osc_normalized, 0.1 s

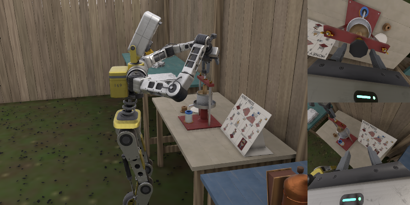R 477 -188 583, 38 65 -66, 87 -50 0, 52. L 532 332 412, 0 -1 -100, -25 97 -1, 70. Base. Camera 152 -1862 946, 0 94 -33, 100 -1 -3

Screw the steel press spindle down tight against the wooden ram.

[0.000, 0.000, 0.000, 0.000, 0.000, 0.000, 0.05, 0.003, -0.005, 0.082, 0.000, 0.000, 0.000, -0.27, 0.000, 0.000, 0.000]
